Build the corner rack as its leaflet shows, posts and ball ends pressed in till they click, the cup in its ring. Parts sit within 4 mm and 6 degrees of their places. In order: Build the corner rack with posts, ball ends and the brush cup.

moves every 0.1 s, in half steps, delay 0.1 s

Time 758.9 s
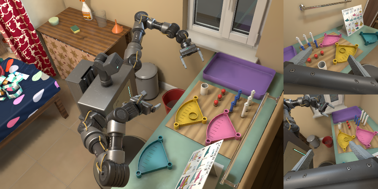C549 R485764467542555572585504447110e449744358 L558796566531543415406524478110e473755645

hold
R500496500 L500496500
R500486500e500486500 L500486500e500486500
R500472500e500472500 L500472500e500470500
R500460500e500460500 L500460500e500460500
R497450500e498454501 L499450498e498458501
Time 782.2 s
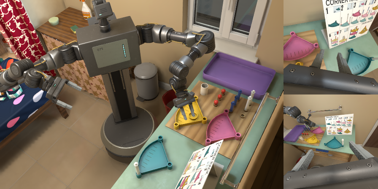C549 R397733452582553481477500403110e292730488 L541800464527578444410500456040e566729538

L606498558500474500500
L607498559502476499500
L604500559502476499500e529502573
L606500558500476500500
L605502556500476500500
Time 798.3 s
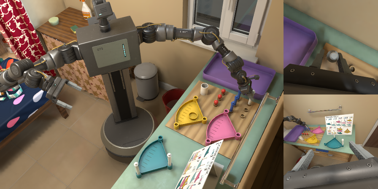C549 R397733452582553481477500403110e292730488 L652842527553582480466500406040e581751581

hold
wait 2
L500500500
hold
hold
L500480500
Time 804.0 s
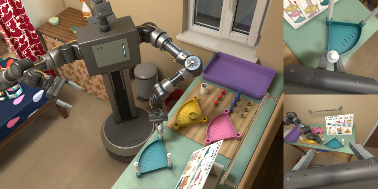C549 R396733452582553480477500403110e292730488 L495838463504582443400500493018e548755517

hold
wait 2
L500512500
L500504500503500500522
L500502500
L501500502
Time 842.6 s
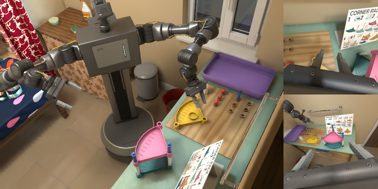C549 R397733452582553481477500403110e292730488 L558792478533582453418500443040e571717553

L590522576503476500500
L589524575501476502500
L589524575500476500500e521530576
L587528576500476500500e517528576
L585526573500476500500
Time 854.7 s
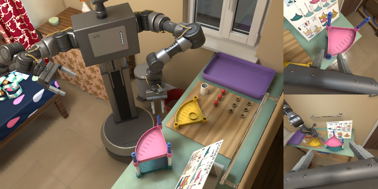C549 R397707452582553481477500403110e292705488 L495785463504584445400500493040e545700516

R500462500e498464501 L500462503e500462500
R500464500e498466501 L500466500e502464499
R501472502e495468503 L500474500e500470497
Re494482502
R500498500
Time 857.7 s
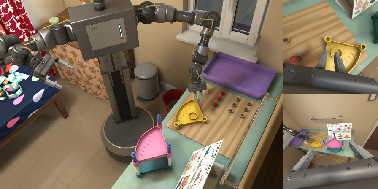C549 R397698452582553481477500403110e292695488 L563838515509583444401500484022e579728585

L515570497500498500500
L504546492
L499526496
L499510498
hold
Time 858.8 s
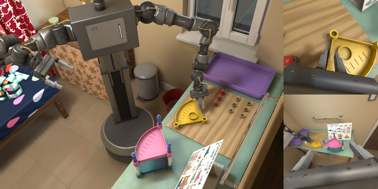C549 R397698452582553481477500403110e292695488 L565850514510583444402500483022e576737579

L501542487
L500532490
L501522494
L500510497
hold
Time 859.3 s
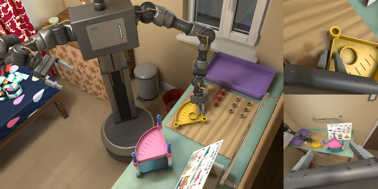C549 R397698452582553481477500403110e292695488 L565859511510583444401500483022e573744574

hold
L500500500500500500478
hold
hold
hold
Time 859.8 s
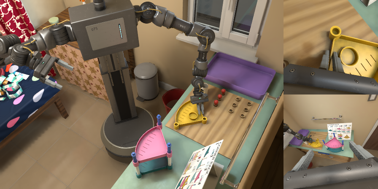C549 R397698452582553481477500403110e292695488 L565859511510582444402500483005e572744574

hold
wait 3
L498480501
L499456498
L498430490e523448516
L493410480e524438517
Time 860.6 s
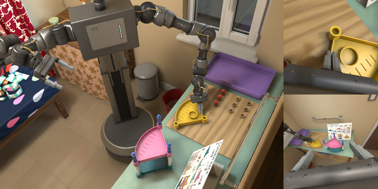C549 R397698452582553481477500403110e292695488 L565855511510583445401501483003e574741576

L492400467500498500500e521438517
L488398455e517442510
L481402445
L480404440498498501500
L477406436
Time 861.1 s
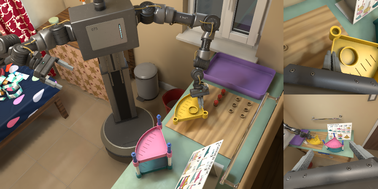C549 R397698452582553481477500403110e292695488 L563831503511583445402501482003e579726578

L474408435
L468412432501498502500
L465414432e494464443
L462416431e490464436
L459418431500498500500e485462430
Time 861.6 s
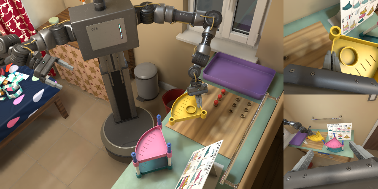C549 R397698452582553481477500403110e292695488 L555808486511582445402500481003e579717570

L452420431500496500500e481460420
L448420432e476456417
L443428432
L438432431498498501500
L431440433
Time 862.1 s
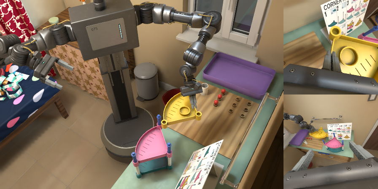C549 R397698452582553481477500403110e292695488 L543787468513582445402501479003e574707550

L426448432501498502500
L419460432501498502500
L415470430e429474408
L411488432500498500500
L410502434
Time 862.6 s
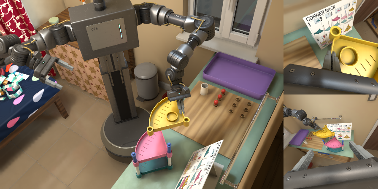C549 R397698452582553481477500403110e292695488 L524776451513583445403500477003e559700527

L413524439
L422542444498500501500
L446556462
L471556479498500501500
L490542492
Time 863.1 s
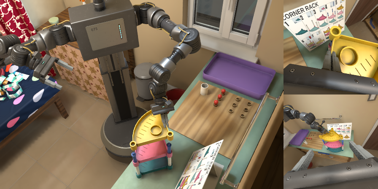C549 R396698451582553481477500403110e292695488 L503783435514583446403501476003e539705509

L499524498
L501510502
hold
hold
hold
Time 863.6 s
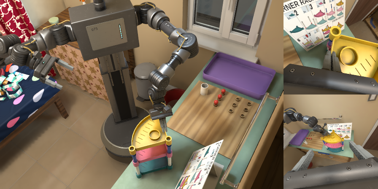C549 R397698452582553481477500403110e292695488 L502789434514582445403500476003e538709508

L501500502
hold
hold
L501498502
L501498502
hold
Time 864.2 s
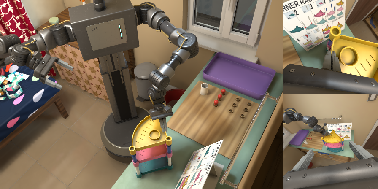C549 R397698452582553481477500403110e292695488 L502790434514583445403500476003e538709508

hold
L500504500498498501500
L500508500
L500516500
L500518500
L498518501
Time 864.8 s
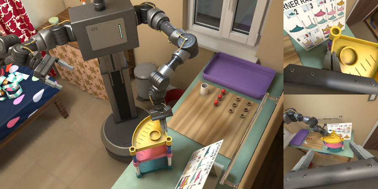C549 R397698452582553481477500403110e292695488 L502791434514582445403500475003e538711508

L500512500e499502498
L500510500
L498506501500500503500
L500504503
hold
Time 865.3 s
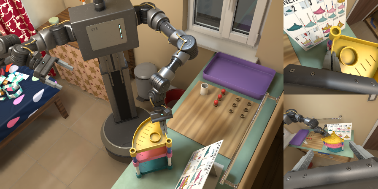C549 R397698452582553481477500403110e292695488 L502795434514582445403499475003e537712508

hold
hold
L500500500
hold
hold
hold
L500500500500500500519
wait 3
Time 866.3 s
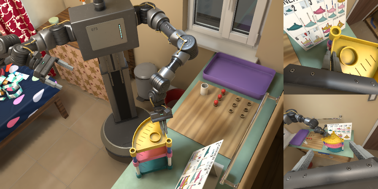C549 R397698452582553481477500403110e292695488 L502795434514582445403500475012e537712508

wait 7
L500498500
hold
hold
hold
L500482500
L501460504
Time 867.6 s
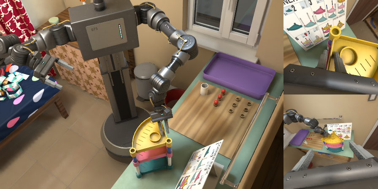C549 R397698452582553481477500403110e292695488 L502794434514582445403500475022e537712508

L510438518500496500500
L525430536500492500500
L546438558500488500500
L561456577500486500500
L572484586502484499500
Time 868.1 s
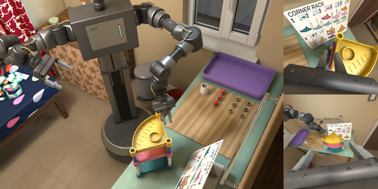C549 R396698452582553481477500403110e292695488 L508780443517582445405499469022e543703512

L576504588502482499500e555488552
L575520587502480499500e551496552
L573528583500478500500e543490543
L574538585500476500500e540498543
L571540585500476500500
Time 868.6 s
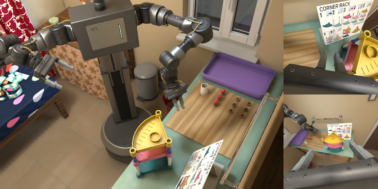C549 R397698452582553481477500403110e292695488 L527782465526582449411499454022e557700525

L571544585502476499500
L572546582502476499500
L569550578500474500500
L569552578500474500524
L568552577500474500500e532528556
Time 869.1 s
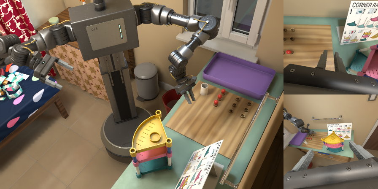C549 R397698452582553481477500403110e292695488 L546794486537582456424499435022e567706538

L568552577502476499500
L567554575502476499500
L567558575500476500500
L567560575500476500500
L567560575500476500500
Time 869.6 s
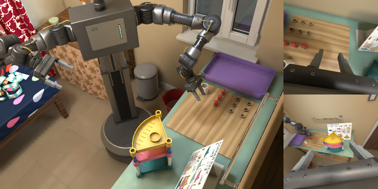C549 R397698452582553481477500403110e292695488 L563809506546582466440500420046e575714555

L565562572499478498500e517522566
L565566569499480498500e512526570
L565568565500482500500e508530568
L562572561500482500500
L559578554500484500500
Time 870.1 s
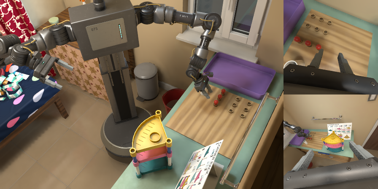C549 R397698452582553481477500403110e292695488 L580826524552582475456501410046e579722572

L555582544500486500500
L541574527498490501500e491540504
L528562512498494501500e489540498
L514542502
L506524498
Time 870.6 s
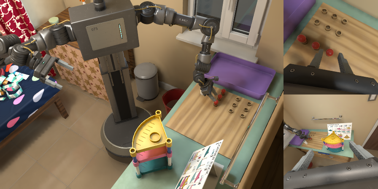C549 R397698452582553481477500403110e292695488 L592845532554582480465500406046e577731576

L500510497
hold
hold
hold
L504514499500498500500
L509526499
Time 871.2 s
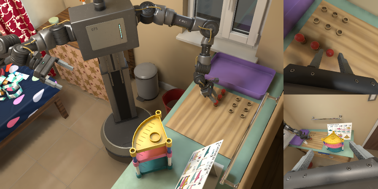C549 R397698452582553481477500403110e292695488 L592847531554582480465500406046e577733575

L510536498
L509536496
L508530497
L506518498
L503508500
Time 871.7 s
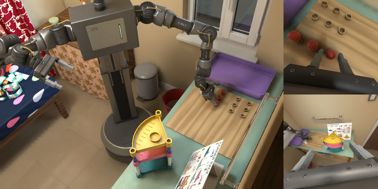C549 R397698452582553481477500403110e292695488 L595855530554582481466500406046e574739571

hold
hold
L500500500500500500460
L500500500500500500460
L500500500500500500460
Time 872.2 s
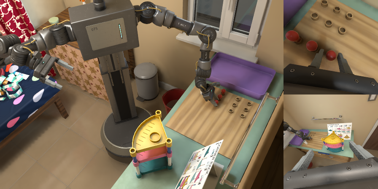C549 R397698452582553481477500403110e292695488 L595856531554582481466500406036e574740570

L500498500500500500471
hold
L500500500
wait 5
L498478501
L497454500
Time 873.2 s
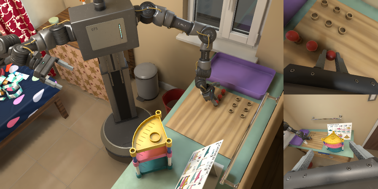C549 R397698452582553481477500403110e292695488 L595856531554582481466500406027e574740570

L491430491500504500500
L482416481500508500500
L464412466500512500500e516448513
L448416451500514500500
L438422439500516500500
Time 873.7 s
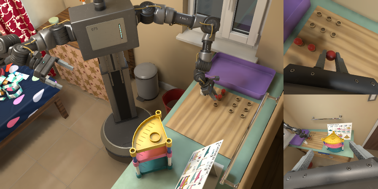C549 R397698452582553481477500403110e292695488 L589836526553582477460500408027e578729576

L434428434500518500500
L430432432500518500500
L429436430502520499500
L426440429502522499500e487484429
L425442428500522500500e482482425
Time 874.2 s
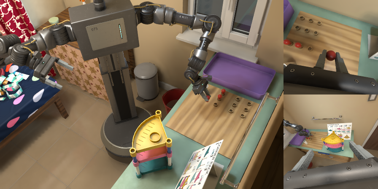C549 R397698452582553481477500403110e292695488 L572818509548582468445500416027e578723568

L422444427500524500500e478480423
L421446426500524500500
L422448427500524500500
L421448426500526500500
L422450427502526499500
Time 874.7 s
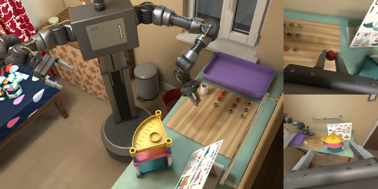C549 R397698452582553481477500403110e292695488 L552804490540582458428500430027e572718549

L420450427500528500500e464464430
L419450425500528500500e460450428
L419450425500528500500e457452435
L419452425500526500500e456464440
L420454427500526500500e457472449
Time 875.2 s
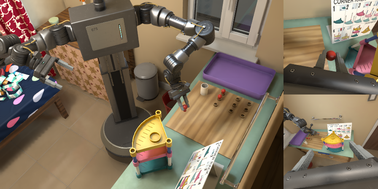C549 R397698452582553481477500403110e292695488 L531791471529582450414500450027e562709531

Re497500502 L420456427498528501500e461474454
L419456425498528501500
L421460428500526500500
L417454423500526500500
L417460426500526500500
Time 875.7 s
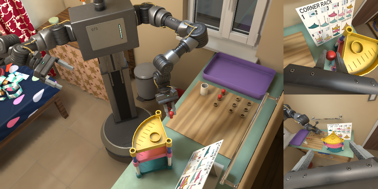C549 R397698452582553481477500403110e292695488 L510780451517582445404501472027e550702518

L417460426498526501500
L416462425498524501500
L417464426498522501500
L417468426500522500500
L415472423500522500500
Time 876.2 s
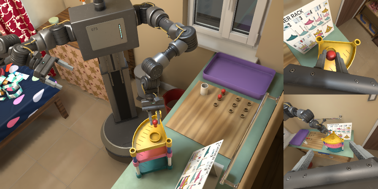C549 R397698452582553481477500403110e292695488 L488770432504582442400500493027e536698507

L415484423498520501500
L415496423498518501500
L418516428498516501500
L424536433500514500500
L446552450500510500500
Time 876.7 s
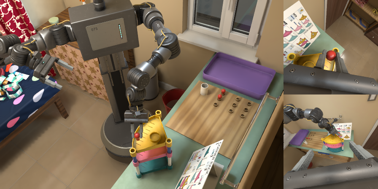C549 R397698452582553481477500403110e292695488 L466769412494582443401500510027e513699497

L467554470497508500500
L488542486
L500526497
L504512502
L502506503
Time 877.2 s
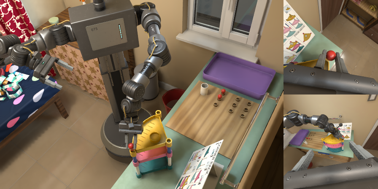C549 R397698452582553481477500403110e292695488 L460779406491581443401500515027e501707494

hold
hold
L503506500502500499500
L503514500
L503522500
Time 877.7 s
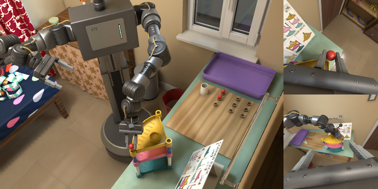C549 R397698452582553481477500403110e292695488 L460780406492582443401500515027e501708494

L501526502
L500526500
L500528500
L498522501
L500520503
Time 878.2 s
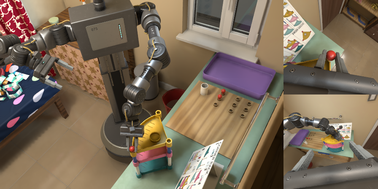C549 R397698452582553481477500403110e292695488 L460786406492581443401501515027e500712494

L501524502503500500500
L502526499
hold
L501524502
hold
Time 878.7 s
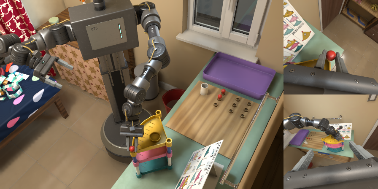C549 R396698453582553480477500403110e292695488 L460786406492581442401500515027e500713494

hold
hold
L503514500
L503504500504500499519
L502502499
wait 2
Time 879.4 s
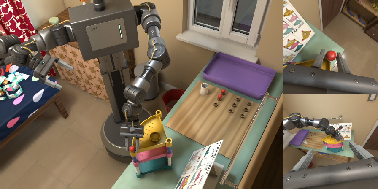C549 R397698451582553481477500403110e292695488 L460787406492582443401500515044e500712494

hold
L500496503
hold
hold
hold
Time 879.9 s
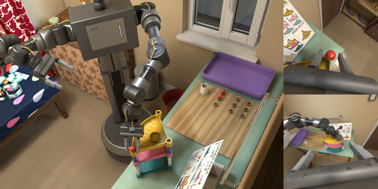C549 R397698452582553481477500403110e292695488 L460786406492582443401500515046e500712494

hold
L500480503
L502458506
L515436519500496500500
L530430535500494500500
